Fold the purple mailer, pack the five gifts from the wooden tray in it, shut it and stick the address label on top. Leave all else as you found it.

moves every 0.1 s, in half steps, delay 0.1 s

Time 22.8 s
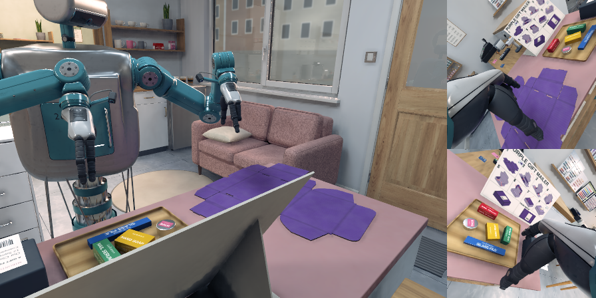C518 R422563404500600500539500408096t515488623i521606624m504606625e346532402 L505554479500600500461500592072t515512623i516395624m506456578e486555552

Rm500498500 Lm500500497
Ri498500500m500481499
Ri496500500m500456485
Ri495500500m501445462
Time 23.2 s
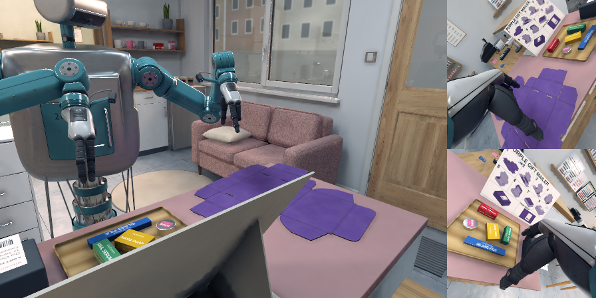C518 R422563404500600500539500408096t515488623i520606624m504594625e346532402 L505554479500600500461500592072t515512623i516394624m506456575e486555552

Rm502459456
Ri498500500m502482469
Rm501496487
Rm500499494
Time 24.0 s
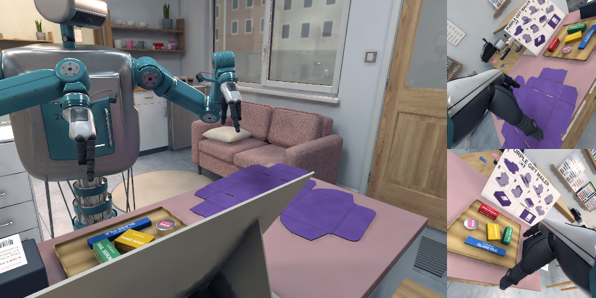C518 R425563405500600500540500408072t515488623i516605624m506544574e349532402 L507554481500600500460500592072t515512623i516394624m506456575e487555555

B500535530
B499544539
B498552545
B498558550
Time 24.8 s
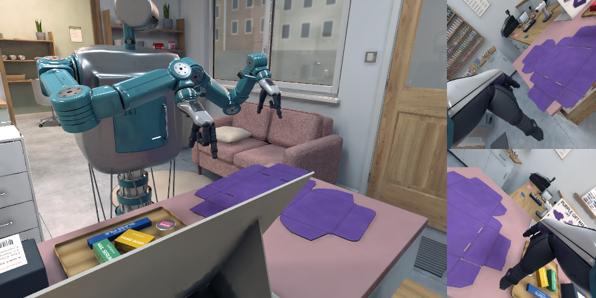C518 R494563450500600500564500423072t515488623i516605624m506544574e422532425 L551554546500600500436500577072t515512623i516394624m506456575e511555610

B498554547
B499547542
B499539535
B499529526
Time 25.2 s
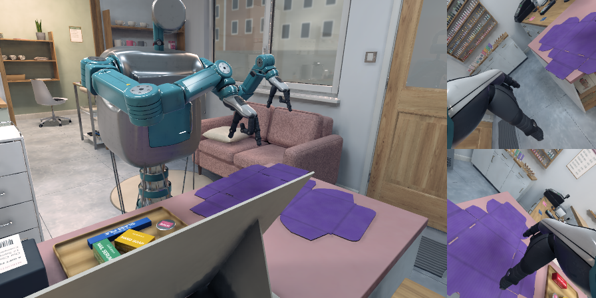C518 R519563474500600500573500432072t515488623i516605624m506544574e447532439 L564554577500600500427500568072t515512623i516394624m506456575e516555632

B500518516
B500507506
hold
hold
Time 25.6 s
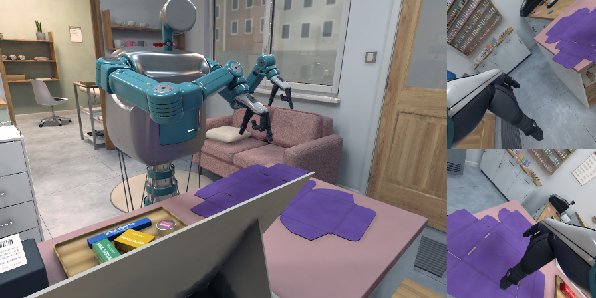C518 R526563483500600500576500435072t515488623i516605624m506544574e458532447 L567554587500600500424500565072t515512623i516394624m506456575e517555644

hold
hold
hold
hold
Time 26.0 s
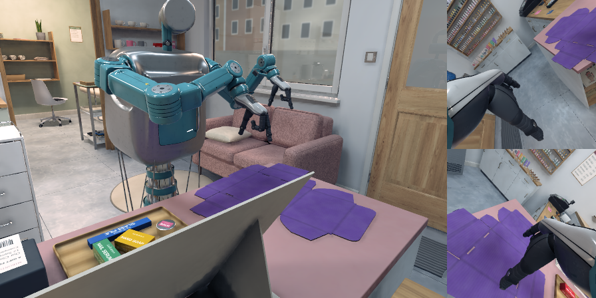C518 R526563483500600500576500435072t515488623i516605624m506544574e458532447 L567554587500600500424500565072t515512623i516394624m506456575e517555644

R500498500 L500498500
R499488502e497452492 L499488502e501494496
R499470502e492402488 L499472502e501480496
R498456499e490384494 L497458501e501466496
R498456499e487392501 L498456499e501460498
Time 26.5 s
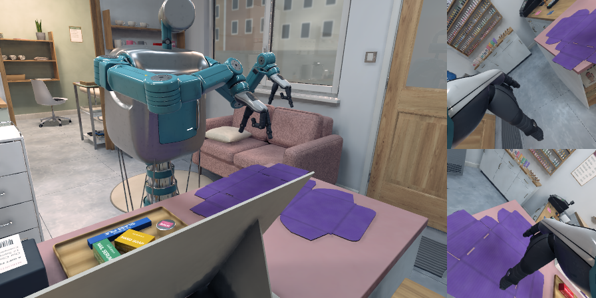C518 R526560483500600499576500435072t515488623i516605624m506544574e458522446 L567551587500600500424500565072t515512623i516394624m506456575e517553643

R501464498e490410505 L503464499e498464499
R503480499e494434504 L503480499e499478497
Re497464501 Le501496496
hold
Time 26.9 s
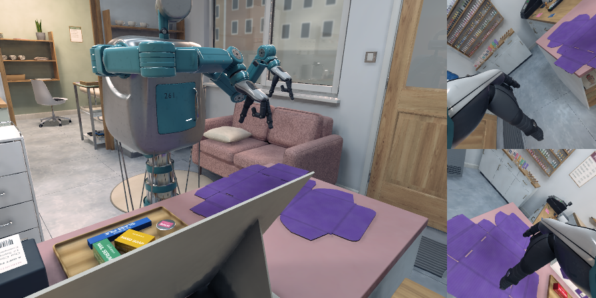C518 R526552483500600500576500435072t515488623i516605624m506544574e456501447 L567543587500600500424500565072t515512623i516394624m506456575e518546643

hold
hold
hold
R500500500
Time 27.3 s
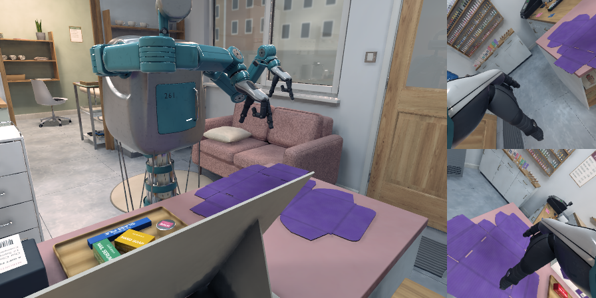C518 R526552483500600500576500435072t515488623i516605624m506544574e456501447 L567543587500600500424500565072t515512623i516394624m506456575e518546643

R499504504504502500500
R497508512513504501500
R496512522523506503500e497504497
R494516532533510504500e497504497
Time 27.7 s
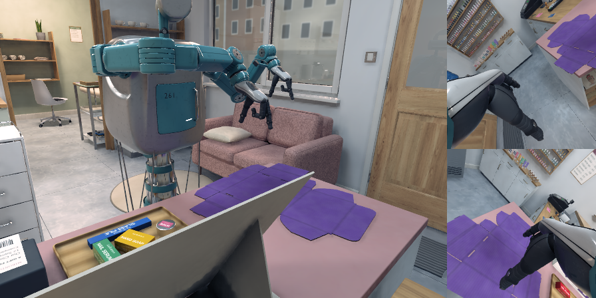C518 R526553484500600504575503434072t515488623i516605624m506544574e455502447 L567543587500600500424500565072t515512623i516394624m506456575e518546643

R494516543543516506500e495510496
R492516553553520508500e494518493
R490510563563526510500e492522493
R492502570572532513500e489524489
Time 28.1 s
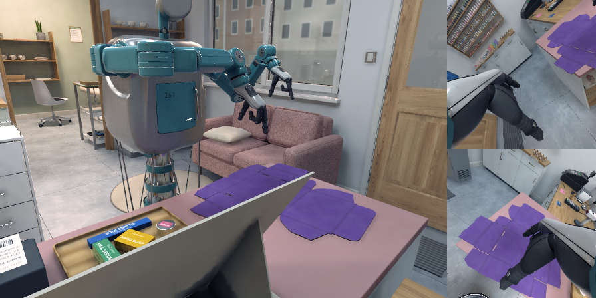C518 R524557497497592540565532431072t515488623i516606624m506544574e454505445 L567543587500600500424500565072t515512623i516394624m506456575e518546643

R497488574580538516500e490526492
R501472574586544521500e488530491
R510454568592550528500e487530490
R518438559599556533500e485534490
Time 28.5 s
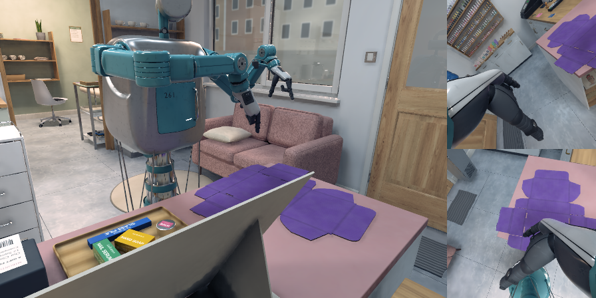C518 R524551514507553585537577449072t515488623i516606624m506543574e452511443 L567543587500600500424500565072t515512623i516394624m506456575e518546643

R531420542605560539500e483536489
R544408519609564545500e482538491
R557404492615566552500e480542492
R567404460622566557500e479544494
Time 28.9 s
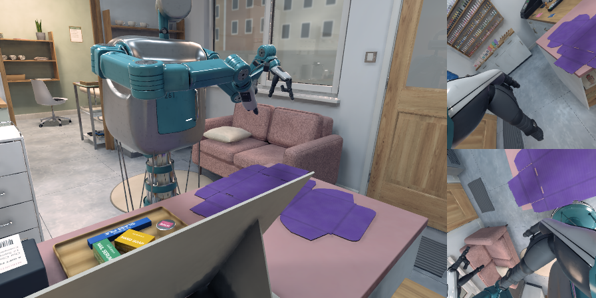C518 R531534522538496593503600503072t515488623i516606624m506543574e449517442 L567543587500600500424500565072t515512623i516394624m506456575e518546643

R575416424626566563500e476546495
R576438395629566566500e475548497
R574468368632564569500e474552500
R563502351634560570500e473550502
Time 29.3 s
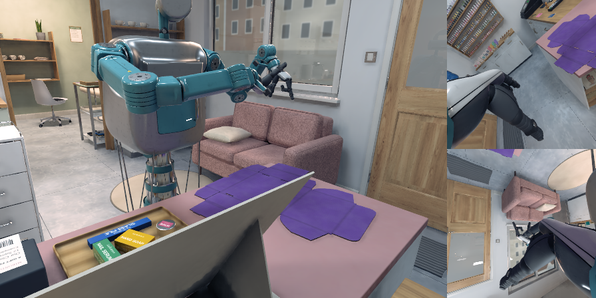C518 R549515506585462536487552584072t515488623i516606624m506543574e445525441 L567543587500600500424500565072t515512623i516394624m506456575e518546643

R548538345632556567500e473546502
R532572349629554566500
R515600364625552564500
R496616385620550560500
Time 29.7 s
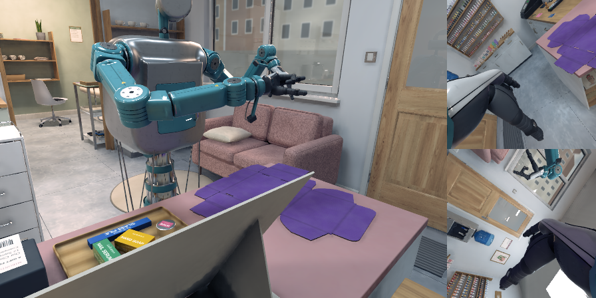C518 R561526467595517474531452582072t515488623i516606624m506543574e438536441 L567543587500600500424500565072t515512623i516394624m506456575e518546643

R481626406614548556500
R468626429604544552500
R461620452593540548500
R455606472582536543500
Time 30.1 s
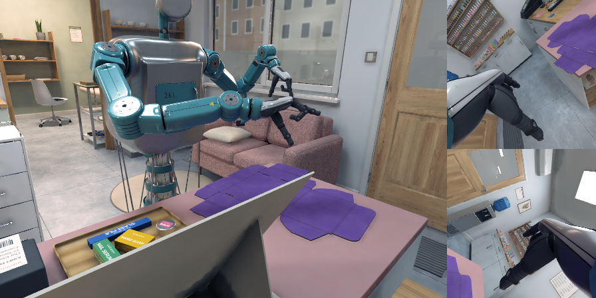C518 R556552451571568481571432520072t515488623i516606624m506543574e434542442 L567543587500600500424500565072t515512623i516394624m506456575e518546643

R455592484571530539500
R458578492558526532500
R464562499547522527500e488510502
R471544503534516522500
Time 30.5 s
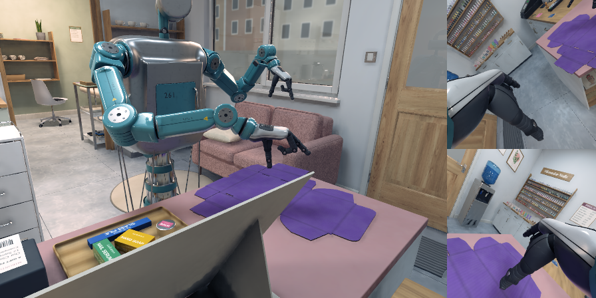C518 R545575448545589514586462467072t515488623i516606624m506543574e430548444 L567543587500600500424500565072t515512623i516394624m506456575e518546643

R480528503524512516500
R490516503514506508500
R497506501
hold
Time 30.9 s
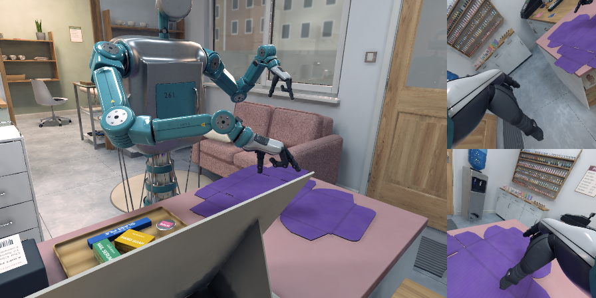C518 R541580449537589525586476455072t515488623i516606624m506543574e429549444 L567543587500600500424500565072t515512623i516394624m506456575e518546643

hold
L501502496500502500500
R502502501t500506501i500495501 L502508484499512497500t500494501i500505501
R504506500t500511501i500489501 L504518467500522496500t500489501i500511501
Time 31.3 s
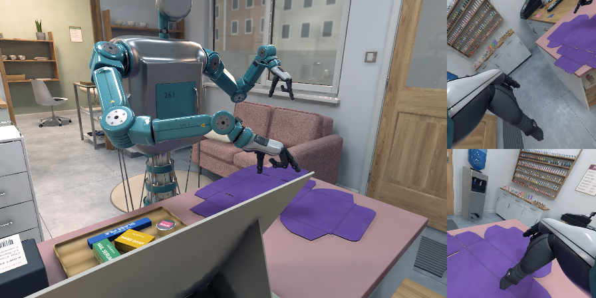C518 R541580449537589525586476456071t515488623i516605624m506543574e429549444 L567544586500600500425500567072t515512623i516395624m506456575e518546643

R507512498t500512501i500488501 L507532445500526496500t500488501i500512501
R508514497t500511499i499487495 L510542426498526495500t500489499i499513495
R510514497t500510493i500487487 L514550411498526495500t500489493i500513487
R510514497t500512485i501487483 L514556400498526495500t500488485i501513483
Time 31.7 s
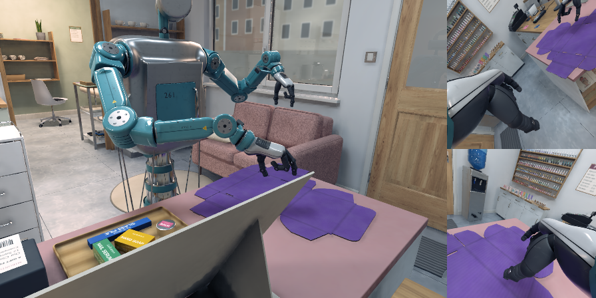C518 R542583448537589525586476456047t515503624i515587623m506543574e430549445 L569551573503600499439503579048t515497624i515413623m506456575e520546641

R510516497t500511484i501490488 L515560396498528495500t500489484i501510488e539498466
R510518497t501510489i500497495 L516560394496528494500t501491489i500503495e541510452
R512518496t500505495i500497499 L516560394496526494500i500503499e538522437
R514520497t500503498 L514558394495526496500e529532426
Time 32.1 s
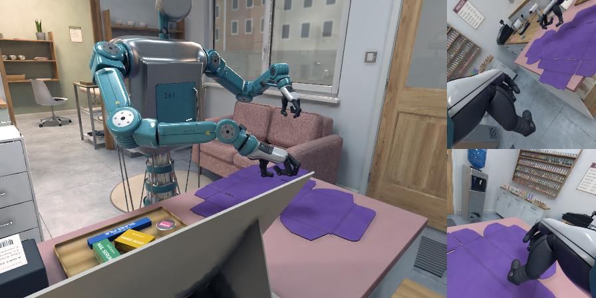C518 R544586448537589525586476456028t516517608i516576608m506543574e432550446 L572564551506600498457505590028t516483608i516424608m506456575e528545634

R514522497i500498499 L514558394496528494500t500498499i500502499e523538414
R512522496t501506499i501495498m500500498 L514560394498528495500t500494498i501505498m500500497
R512520496t500501500i500498500m500500501 L514560394498528495500t500499500i500502500m500500499
R512518496t501504499i501495499m500500499 L516558394496528494500t500496499i501505499m500500498
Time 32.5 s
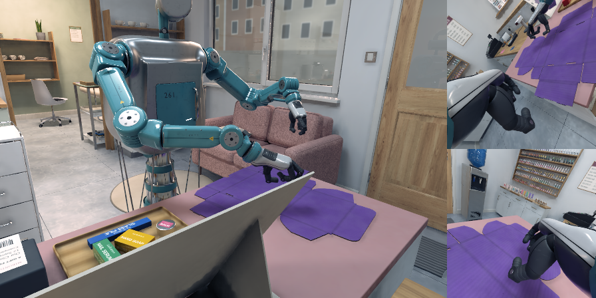C518 R547591447537589525586476456022t516521606i517572607m506544573e435550449 L575577528508600495476507597021t516478606i517428607m506456573e534552616

R510516497t500498500i500502501m500500501 L514558394496526494500t500502501i500498501m500500501
R509516499 L514558394498526495500
R508514497 L513558396498528495500
R508514497 L513554402496528494500
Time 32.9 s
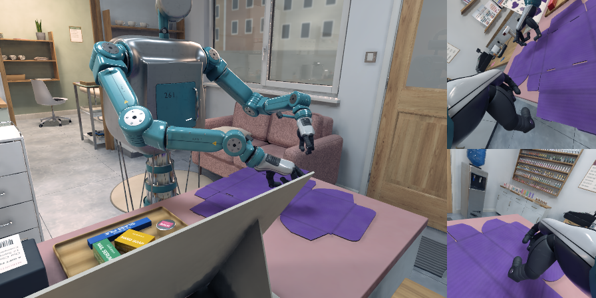C518 R550595446537589525586476456023t516520606i517573608m506543574e439550451 L579591503510599491499509600023t516480607i517427608m506456574e537555590

R507512498 L512544421497526492500
R506510500 L508532441498526493500
R504506500 L505522459498526495500
R504506500 L504516469498524495500
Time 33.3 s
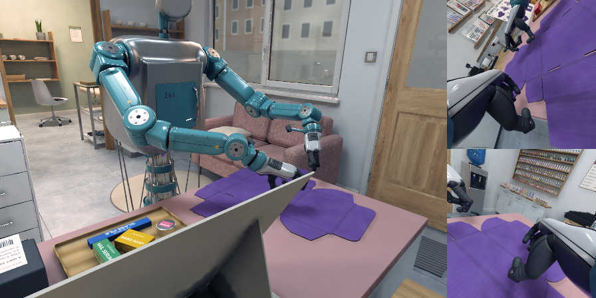C518 R551597446537589525586476456024t516520606i517573608m506543574e441549452 L581599490512598488519510598024t516480607i517427608m506456574e538551573

L502508484499516497500
hold
L500500500
hold
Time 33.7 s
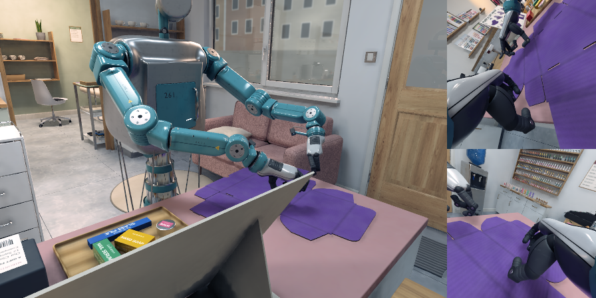C518 R551598446537589525586476456024t516520606i517573608m506543574e441549453 L581600487512598486526510596024t516480607i517427608m506456574e538549569

hold
hold
R499500497
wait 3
R500518496497502501500 L500510496496500494500
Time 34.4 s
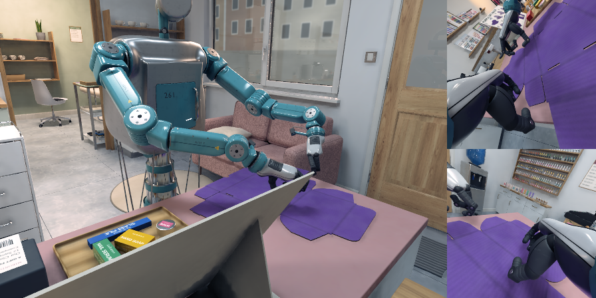C518 R551598446537589525586476456024t516520606i517573608m506543574e441549452 L581600487512598486526510596024t516480607i517427608m506456574e538549569

R497534490 L499520491493502491500
R498536493500502500500 L498524493
R499530497 L499520497
R500526500 L498518499
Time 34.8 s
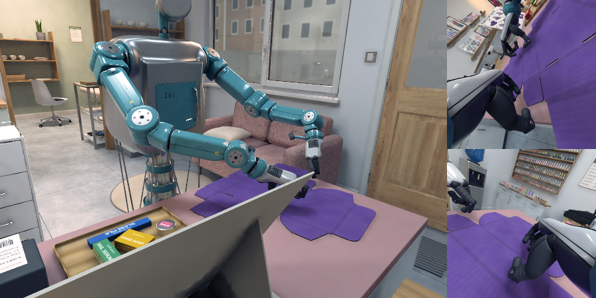C518 R551603444538590524586476455024t516520606i517574608m506543574e443550455 L581603486516597483527512595024t516480607i517427608m506456574e536551569

R500522500 L498518499
R500520500
R499520502
R499520502 L503502499
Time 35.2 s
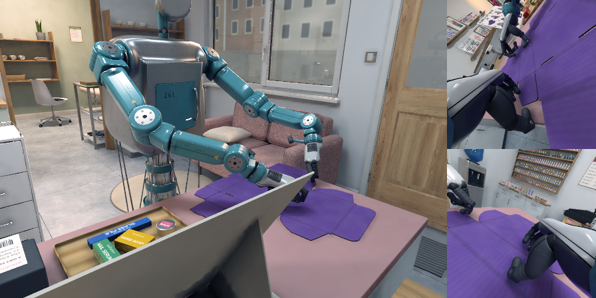C518 R551605444538590524586476454024t518519606i517574608m506543574e444550456 L581606486516597483527512595024t516480607i517427608m506456574e536551568

hold
Rt498501501
hold
Rt497501501
hold
L505502498
hold
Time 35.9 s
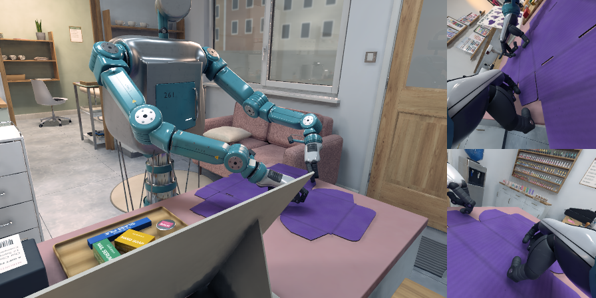C518 R551605444537590524586477455024t518520606i517574608m506543574e444550455 L581606486516597483527512595024t516480607i517427608m506456574e536551567

Rt497500501 L503502497
Rt496500501
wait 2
R499522502 L501506498
R499526502 L500510496
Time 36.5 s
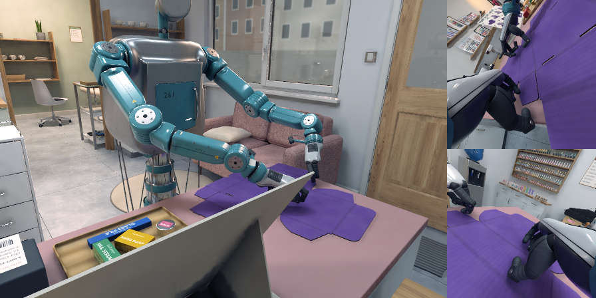C518 R551605444537590524586477454024t517520606i517574608m506543574e444550455 L581606486516597483527512595024t516480607i517427608m506456574e536551567

Rt496500501 L500510496
L500508494
L495508490
L493508486
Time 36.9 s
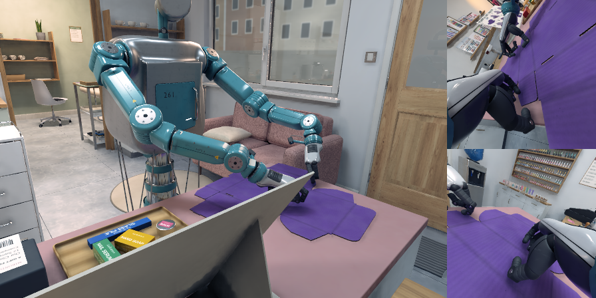C518 R551605444537590524586477454024t517520606i517574608m506543574e444550456 L581607485516597483527512595024t516480606i517427608m506456574e535551566

Rt495500502 L491508486
L492508488
L495506491
Lt502500500
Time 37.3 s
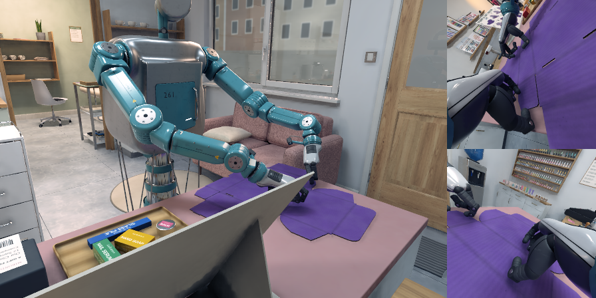C518 R551605444537590524586477454024t517520606i517574608m506543574e444550456 L579607483517597483527512595024t515481607i517427608m506456574e535551565

L497502492
L497500492
L497494492501498503500t503499499
L495488491504498501500
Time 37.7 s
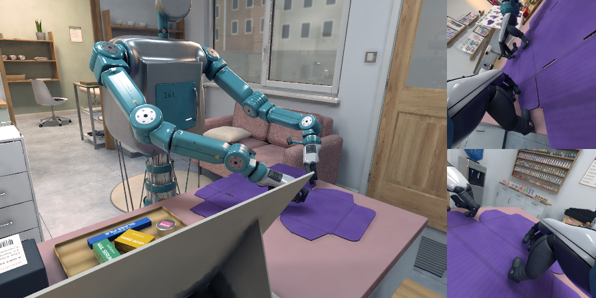C518 R551605444537590524586477454024t516520606i517574608m506543574e444550456 L579606483517597483528512595025t515482607i517427608m506456574e535551565

Rt496501502 L494486489t504498498
Rt497501502 L492486488
L491484486502500501500t505497498
L488482482504498501500
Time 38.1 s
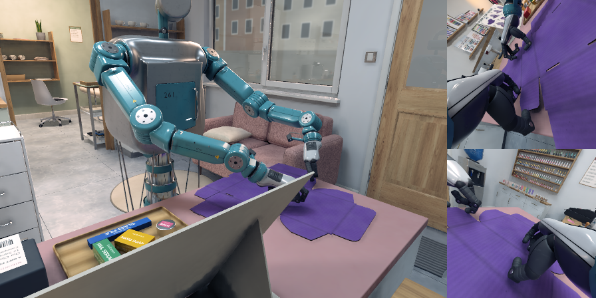C518 R551605444537590524586477454024t516520606i517574608m506543574e444550456 L579603483517597485527510596026t515482607i517427608m506456574e536550566

L485480479503494503500t505496498
Rt498501502 L484480476500492506500
L481480471498486510500t506496498
L481482467497480514500t506496498
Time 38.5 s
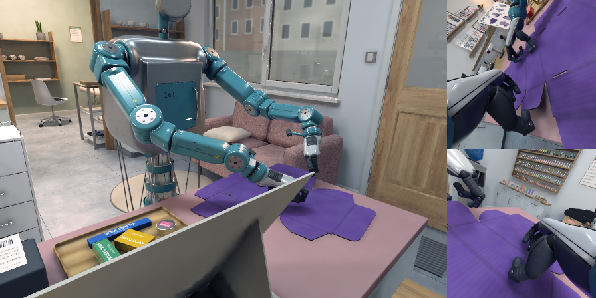C518 R551605444537590524586477454024t517520606i517574608m506543574e444550456 L578597481516598487522509597025t515481606i517427608m506456574e536549566

L477486461493474519500t506496498
L475496460489472522500t506497498
Rt499500502 L475510460487470523500t505499500
L477520461484468524500t503501501
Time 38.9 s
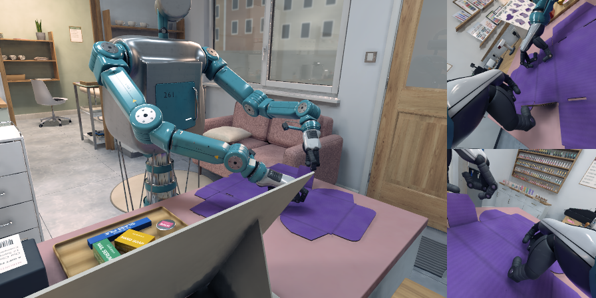C518 R551605444537590524586477454023t517520606i517574608m506543574e444550456 L574591475507599484506515599020t519477604i517427608m506456574e535550564

L477526461484468524500t501503502
L479520461485466522500t499504502
Rt497500502 L480516464487466523500t497503502
L483522467489468523500t496502502
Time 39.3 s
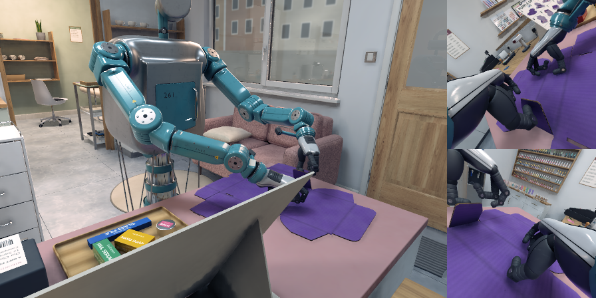C518 R551605444537590524586477454024t518520606i517574608m506543574e444550455 L568594467495597474479524595022t522479605i517426608m506456574e530555562

L487532473491468522500t496501501
L489536479491468522500t497501501
L493534484490470520500t498500500
L499532491491472518500t498500500
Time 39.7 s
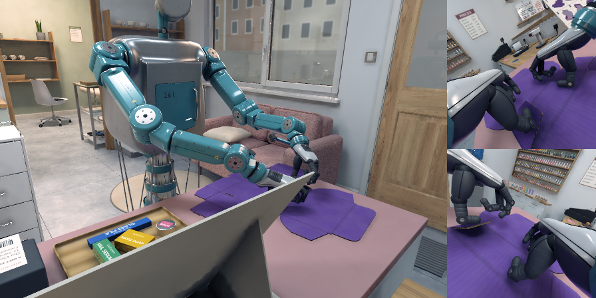C518 R551605444537590524586477455024t518520606i517574608m506543574e444550455 L564600460485592463450525583024t516481607i517426608m506456574e522560559

L502536494496484511500t499500500
L503536497499494504500
L503528499
Lt500500501
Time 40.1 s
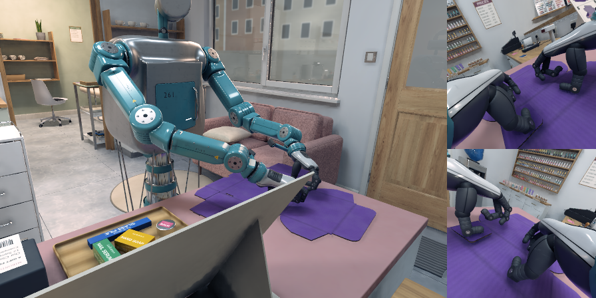C518 R551605444537590524586477455023t517521606i517574608m506543574e444550456 L564603460483589458440524576024t517480606i517426608m506456574e520560558

Rt498499502 L499528497
Rt498498502 Lt499501501
R500522500
R492502493
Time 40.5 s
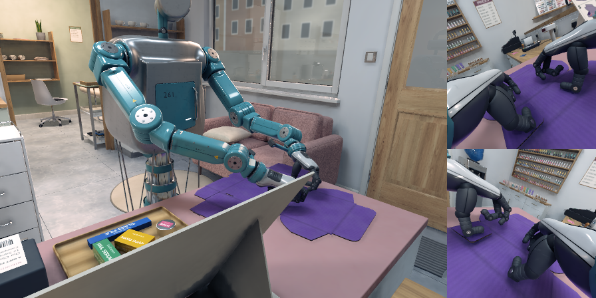C518 R551605444537590524586477455023t517521606i517574608m506543574e444550456 L564603460483589459440524576023t518480606i517426608m506456574e520560558

R483480483496498499500 L497526497t498501502
R474468468487486499500
R469474464477472504500t501500499
R464488460469464507500
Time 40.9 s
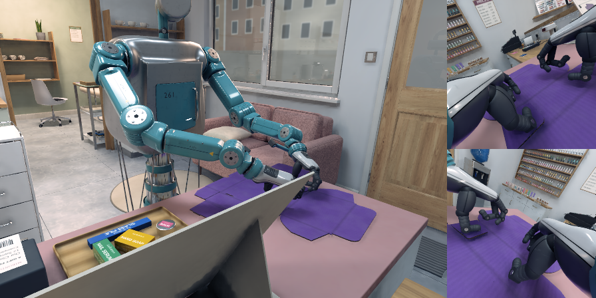C518 R546601440535592520589475462025t515519608i517574608m506543574e439549451 L564603460482589459440523576023t519480606i517426608m506456574e521560558

R460498459467460508500t501501498 Lt497502502
R459502458465458508500
R459504458465458508500
R459506458464458509500
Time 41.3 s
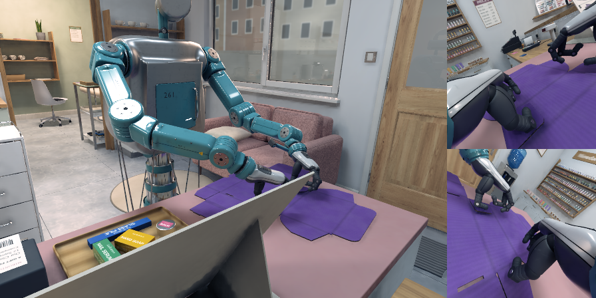C518 R536600430525597502597475501024t517520606i517574608m506543574e433543442 L564603459482589459440523576024t518480606i517426608m506456574e520560558

R459506458464458509500e485482479 Lt497502503
R460506460464458509500
R465510463467460508500
R476526473476472506500 Lt496501503
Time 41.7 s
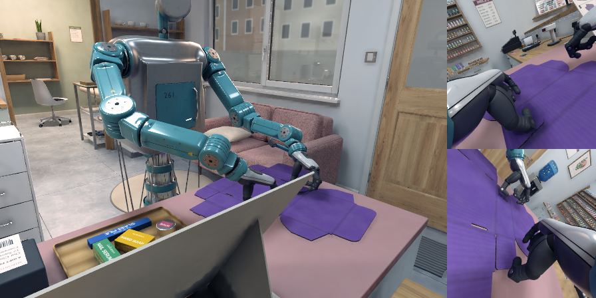C518 R527601421521596483592486536023t517520606i517574608m506543574e430541439 L564603459482589459440523576024t518480606i517426608m506456574e520561558

R485538483488484502500
R496534494
R504522500498498499500
R510512506
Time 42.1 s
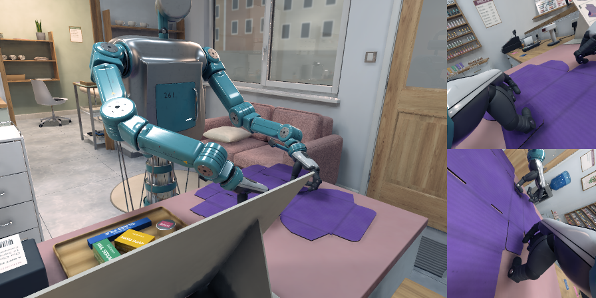C518 R525606419522595480589488543023t517520606i517574608m506543574e431543441 L564603459482589459440523576024t518480606i517426608m506456574e520561558

R512506509
R512504509
R512502509
hold
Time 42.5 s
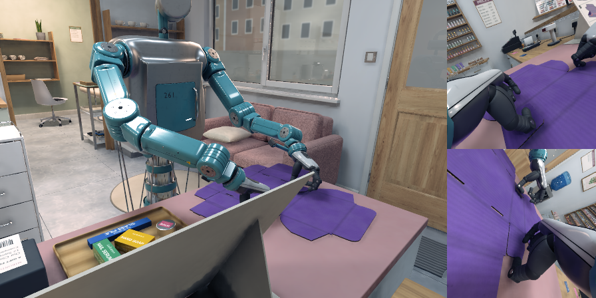C518 R527607421522595479589488543024t516519606i517574608m506543574e432543441 L564603459482589459440523576024t517480606i517426608m506456574e520561558

R509500506
R509498504
R507494503
R509490506501502503500t501502499 Lt497502504
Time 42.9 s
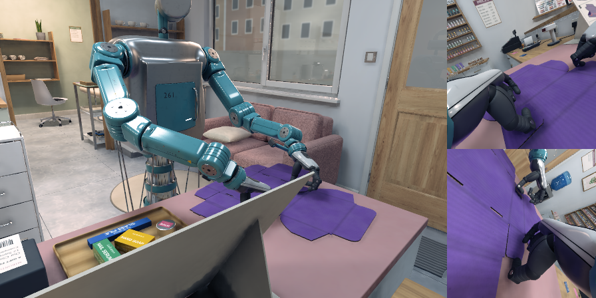C518 R527606421522595479589489543025t516518607i517574608m506543574e432543441 L564603459482589459440523576024t517480606i517426608m506456574e520561558

R509488506
R510486506t502503499
R512484509500500500500
R513482511499500502500 Lt497501503
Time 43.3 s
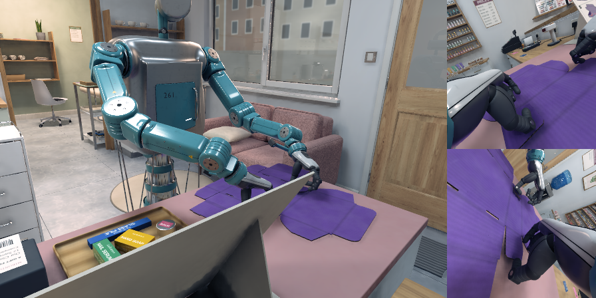C518 R527603422521595479590490543026t515518607i517574608m506543574e431541440 L564603459483589459440523576024t517481606i517426608m506456574e520561558

R516480513500502504500t502504498
R518480514503506503500t503504498
R521478517506508502500t503505498
R524480520513514501500t503505498
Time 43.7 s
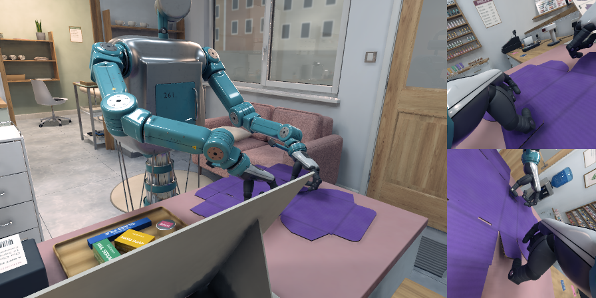C518 R528598423518596478591492540025t515518607i517574608m506543574e432539439 L564603459483589459440523576024t517480606i517426608m506456574e520561558

R529480524518520498500 Lt498501503
R533484526521524495500
R534492528524526492500t504504499e511498504
R536504529528528489500 Lt498502503
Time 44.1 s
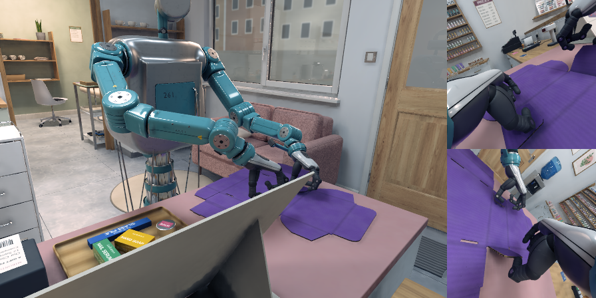C518 R534591428518598490596485522022t517522605i517574608m506543574e434536439 L564603459483589459440524576023t517480606i517426608m506456574e520560558

R536516529529530486500
R534524528529532488500t502500501
R535524527527532491500t500498502
R535516525527532491500t499498501 Lt497502503
